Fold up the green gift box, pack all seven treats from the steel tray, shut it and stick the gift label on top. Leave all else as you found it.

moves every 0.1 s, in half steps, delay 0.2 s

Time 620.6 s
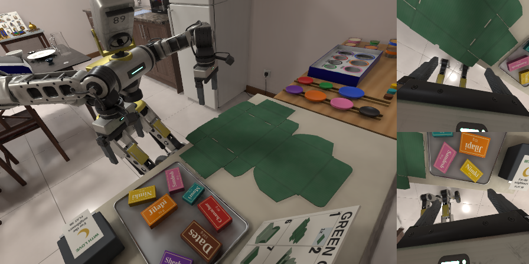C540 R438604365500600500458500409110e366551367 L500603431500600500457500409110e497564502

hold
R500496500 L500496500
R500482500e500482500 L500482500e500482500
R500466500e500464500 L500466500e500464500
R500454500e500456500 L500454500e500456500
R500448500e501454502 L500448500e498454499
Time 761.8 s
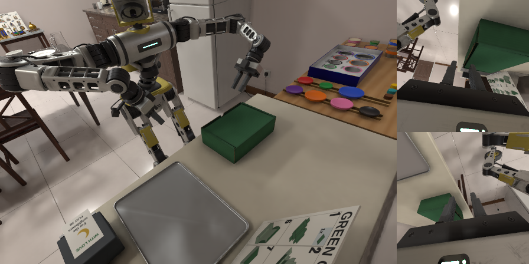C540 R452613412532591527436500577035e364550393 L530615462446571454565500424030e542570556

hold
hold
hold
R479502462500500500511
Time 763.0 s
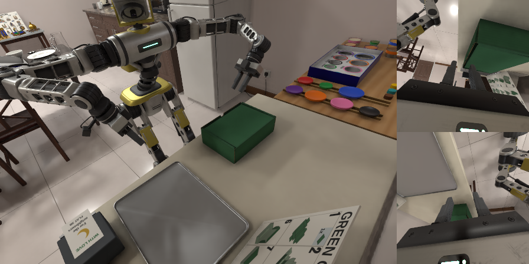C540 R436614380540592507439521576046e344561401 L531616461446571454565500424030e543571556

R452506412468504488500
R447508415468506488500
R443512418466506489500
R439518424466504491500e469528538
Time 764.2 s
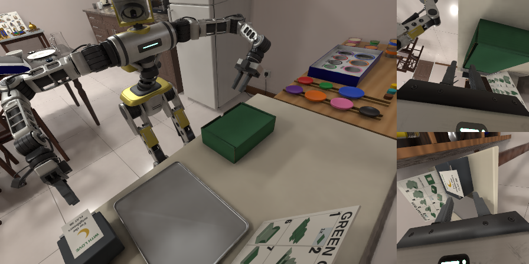C540 R396628332558560444458580543046e327573420 L531615461446571454565500424030e543570556

hold
R513504488
R526504474
R531504468e527474457
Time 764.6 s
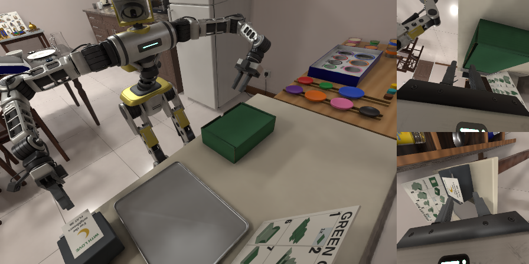C540 R395628331558559443459581542046e327573419 L531615461446571454565500424030e543570556

R527502471
R523504479
R518502482
R509502489
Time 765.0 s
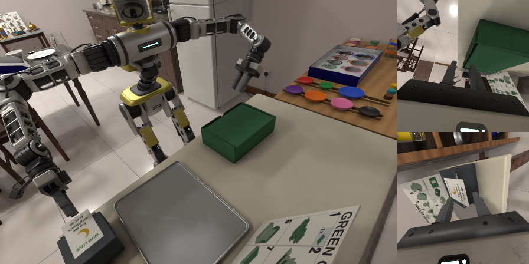C540 R402629325558559443459581542046e334569411 L531616461446571454565500424030e543570556

R503500497498500501460
R500494500498500501460
R501490498500500500460
R507484490498500499483
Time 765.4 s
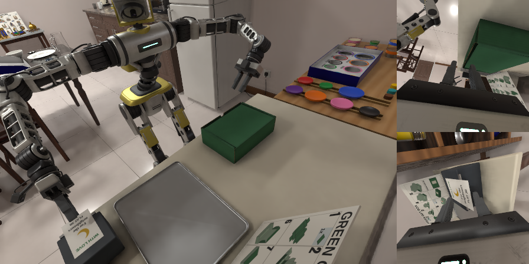C540 R403629323557559443458581542033e334568410 L531616461446571454565500424030e543570556

hold
hold
hold
hold
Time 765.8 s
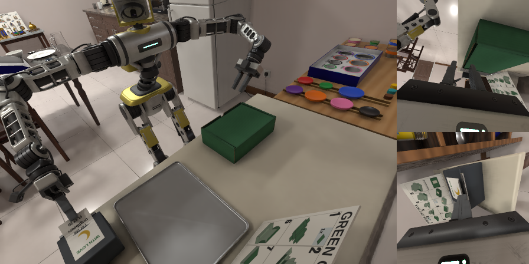C540 R404627323557559443458581541000e335568410 L531616461446571454565500424030e543570556

hold
R500486500
R502466499
R507432494
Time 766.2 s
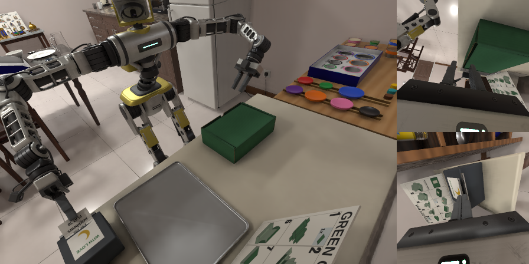C540 R404627323557559443458581541000e334568410 L531616461446571454565500424030e543570556

R517412493
R540420507
R562442528
R576468547500502500500
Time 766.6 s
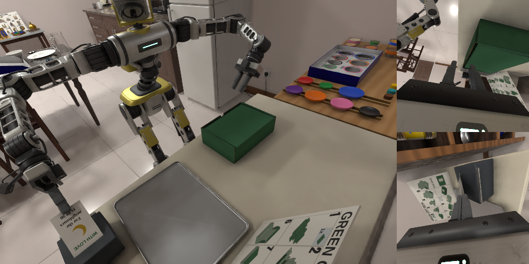C540 R407612322557559443458581541000e333568411 L531615461446571454565500424030e543570556

R581490558
R582498562
R585502563
R585500563
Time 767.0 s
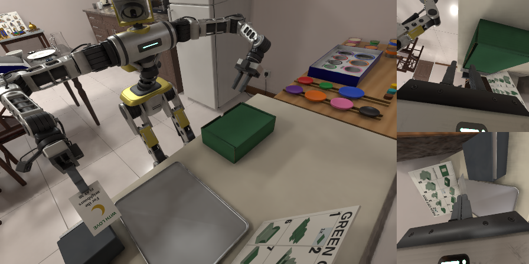C540 R423606333557559442458581542000e336566408 L531616461446571454565500424030e543570556

R583500564
R582500562
R582500562501502498500
R583500564
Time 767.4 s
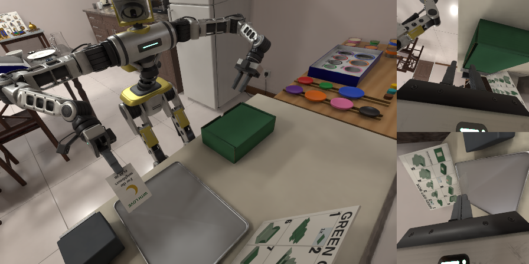C540 R442606347557559442458581542000e345564401 L531616461446571454565500424030e543570556

R583502564
R581500564e581488462
R579500567e588486467
R578500569e596490473
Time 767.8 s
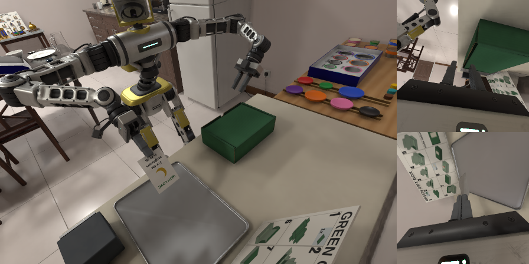C540 R461606361557559442459581542000e360562392 L531615461446571454565500424030e543570556

R577500572500502500500
R575500572
R573502573 L501498498
R571500575 L513502480
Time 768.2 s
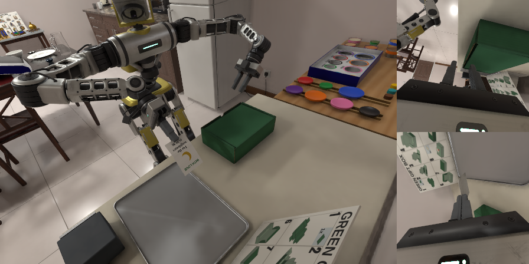C540 R478606377556559442460581543000e382561387 L531616461446571454565500424030e543571556

R570500578e607494509 L526502459500498500500
R569502576 L531504449
R569502576 L531502449500498500500
R568502578500502500500 L532504451
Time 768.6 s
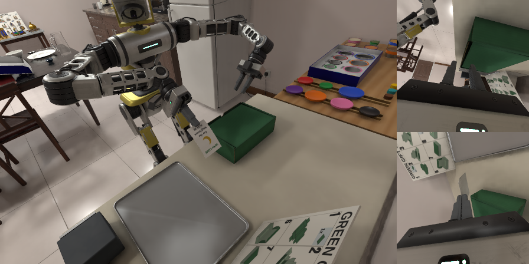C540 R494606394556559441460581543000e406560389 L535616455446571454565500424030e545572548

R568500578 L532504451500496500500
R570500578 L532502451
R569502576 L532502451498498499500
R573506575 L531502449498498499500
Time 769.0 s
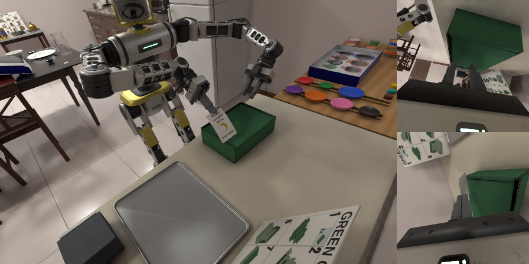C540 R509607411555559441460581543000e428562398 L542617444447571453567501426030e546573536

R569510568 L529504454500496500500
R541506540 L517502472
R512502513 L505500490
L499498498499500498500
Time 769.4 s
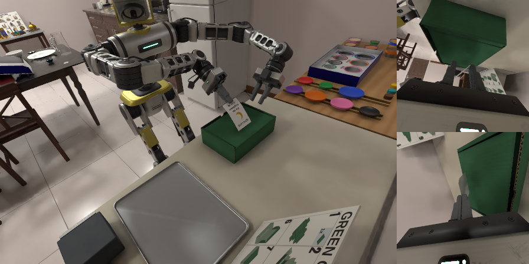C540 R524608426555559441460581543000e443564410 L548617434447570452568501427030e545574525

hold
hold
hold
R499500498 L502500499
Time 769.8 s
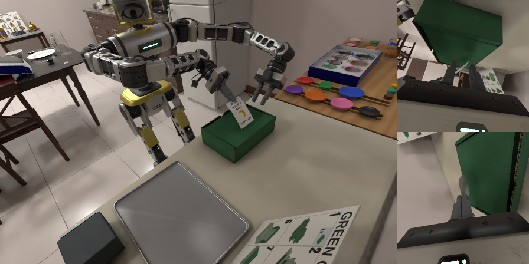C540 R525608427555559441460581543000e443565410 L549617434448571452568500427030e545574525

R501500498
hold
hold
hold
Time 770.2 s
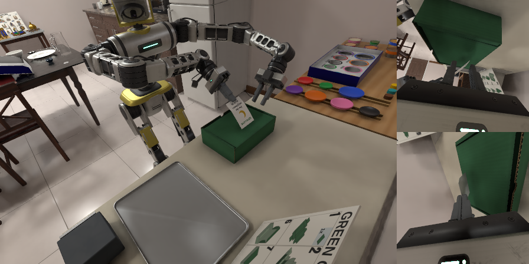C540 R525608426555559441460581543000e443565410 L549617434448571452568500427030e545574524

R498526499 L488508489e498496494
R494552500500502500500 L477514479
R491556505 L474514474499500498500
R489550512 L476514476498500499500
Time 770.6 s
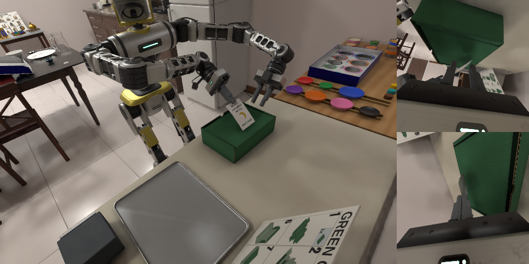C540 R524614426555559441460581543000e443567410 L546618431448571452568500427030e544574523

R487542514 L474514476498502499500
R489538512 L474514476
R492530509 L474514476499500498500
R493522506 L474516474
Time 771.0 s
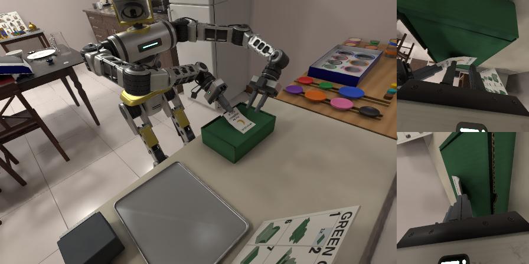C540 R521625429555559440461581543000e443573411 L540622425448571451567498426030e544575520

R495512505 L463524465
L454532457
L469532471
L489528491
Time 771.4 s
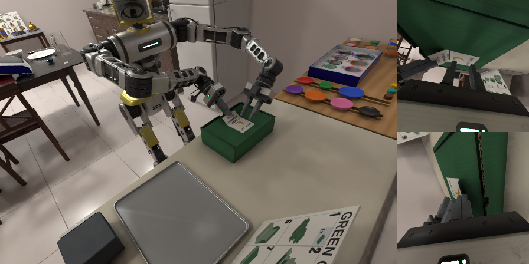C540 R521627430555558440461581543000e444574412 L533627418449571451567498426030e542578514

L500526500
R501500502501500502514 L501534502
R501500502502500501509 L499536502
hold
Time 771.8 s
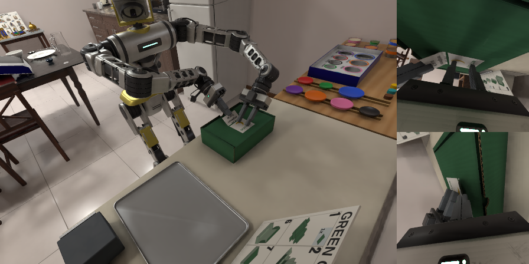C540 R521627430555558440461581543014e444574412 L531629416448569450568497426030e541580513

hold
R499500502500500500500
R492500509
R483500519e508484506
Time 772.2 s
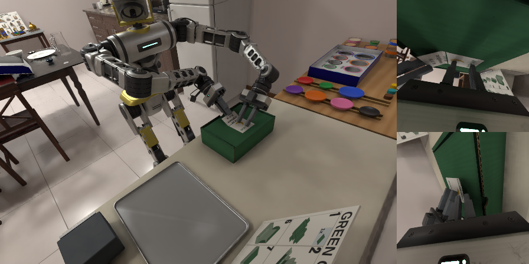C540 R520627431555559440461581543008e444574412 L531629416448569449568497427030e541580513

R475494528e510468507
R473488529e508474506
R484492517
R497498505
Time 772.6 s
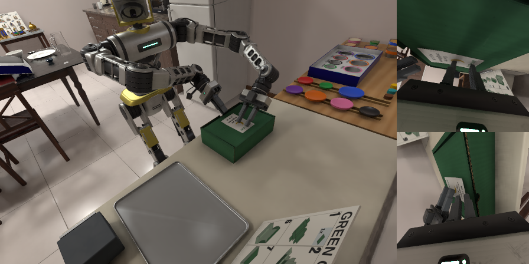C540 R514625437555559440461581543008e445570413 L531629416448569449568497427030e541580513

hold
hold
hold
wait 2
R506504498
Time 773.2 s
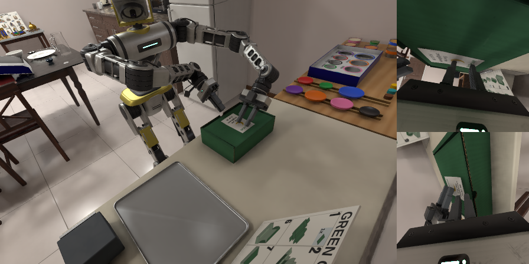C540 R514624437555559440461581543008e446570413 L531629416448569449568497427030e541581513

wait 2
R501502498
hold
R494488493 L502520506
R477464486 L502492506
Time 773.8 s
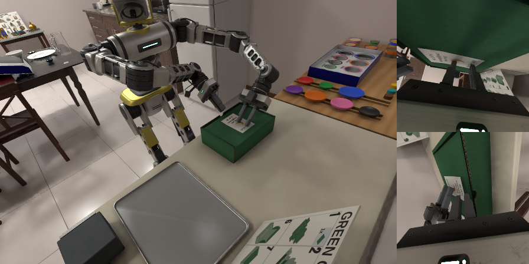C540 R514625437555559440461581543008e446570413 L531629416448569449568497427030e541581513

R459454474 L484476502503500497500e507476509
R447458461 L451472497e507476510
R441466452500500500540 L448494498499500498538e504490507
R440472449500500500540 L475518499
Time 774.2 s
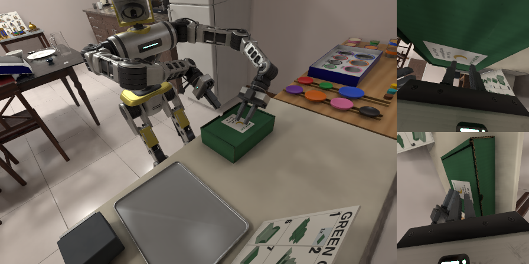C540 R506616432555559440461581544008e439564406 L526625417449570451568497426030e542577514

R442474450500500500540 L496526501
R440472451498502501532 L501526502
R454478461 L500518500
R480492481501500502500 L500514500
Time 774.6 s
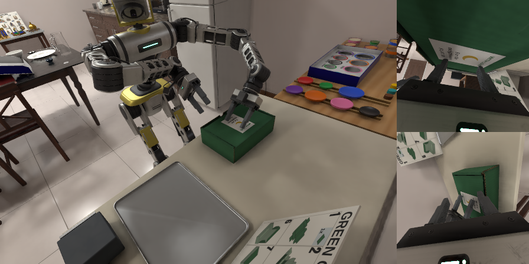C540 R493610420555558440461581543080e424558396 L523629417449570450568497427069e542579515

L500504500
R502502499 L500484500
L516474514
L545478541
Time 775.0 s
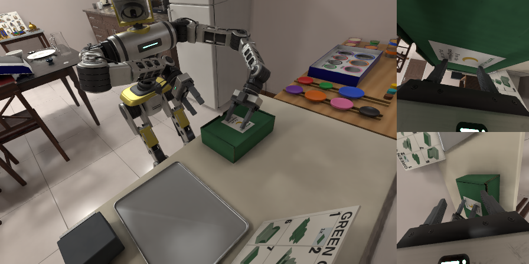C540 R490609418555559441460581544080e420557394 L523628417449571451568497426068e542578515

L550498544
L525516522
L504526505
L500526500
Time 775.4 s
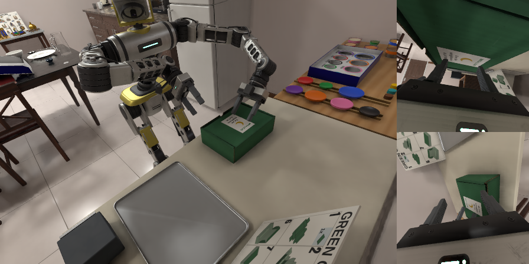C540 R490608418555559440460581543080e420557394 L531627424449571450568497426068e543578521

L500520500
hold
hold
hold
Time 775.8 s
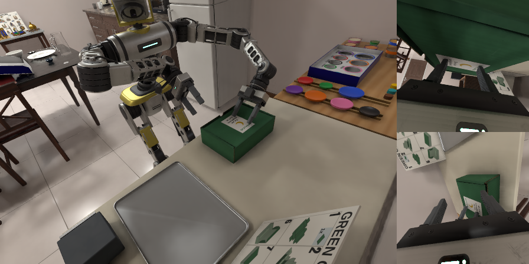C540 R490608418555559440460581543080e420557394 L531629424449570450568497426068e543579520

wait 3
R500500500
hold
R499500498
hold
hold
R502500499 L507474509
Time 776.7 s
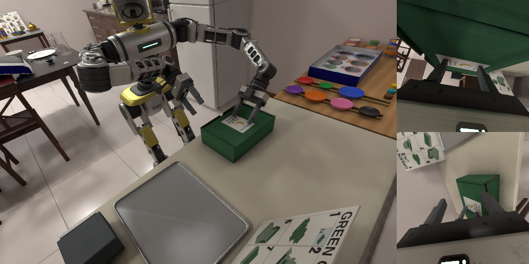C540 R490608418555559440460581543080e420557394 L531629424449570450568497426068e543579520

L514438521
L530430541
L548452565e511470553
L556466573
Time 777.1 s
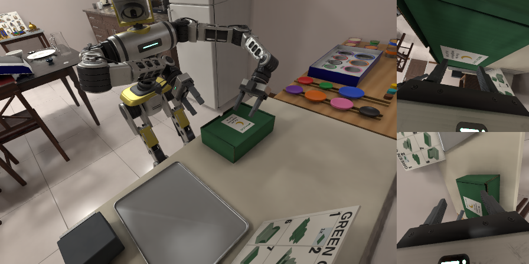C540 R490608418555559440460581543080e420557394 L534619429449571450568497427068e545575526

L557468575
L555468576
L557468575
L557470575
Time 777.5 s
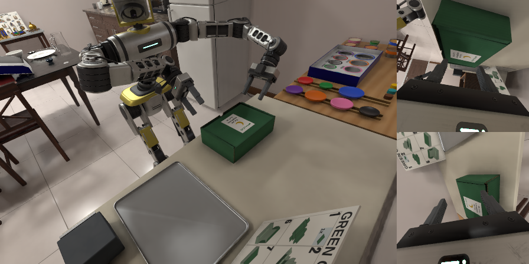C540 R490608418555559440460581543080e420557394 L547612445450571450568497427068e546571539

L551472571
L531484543
L510494514
hold
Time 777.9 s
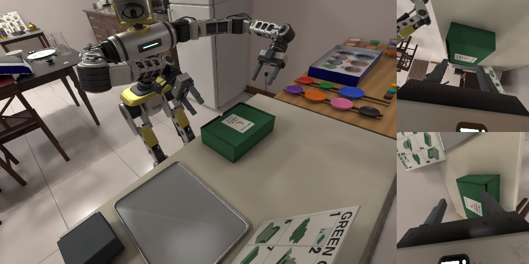C540 R490608418555559440460581543080e420557394 L557606459449570450568497427068e545569547

hold
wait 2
L499502498
hold
hold
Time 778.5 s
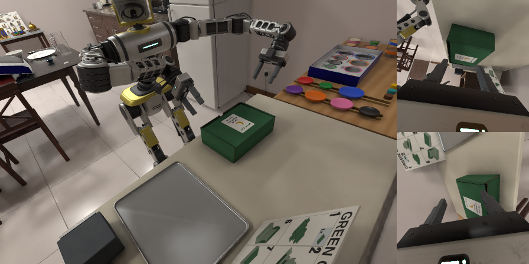C540 R490608418554559440460581543080e420557394 L557606459449571450568497426068e545569547

hold
hold
hold
hold
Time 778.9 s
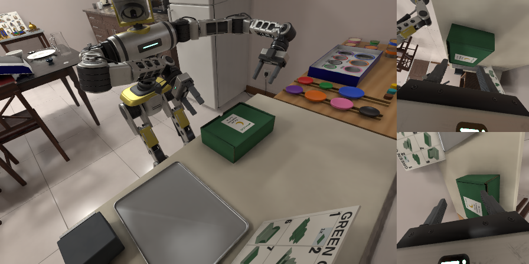C540 R490608418555559440460581543080e420557394 L557606459449571451568497426068e545569546

hold
hold
hold
hold
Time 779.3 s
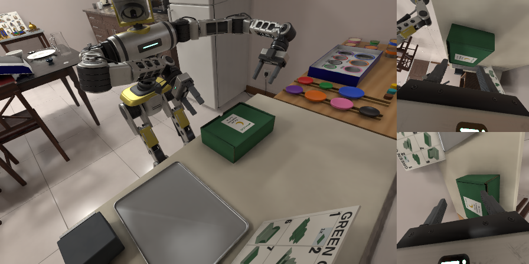C540 R490608418555559440460581543080e420557394 L557606459449571451568497426068e545569546

done
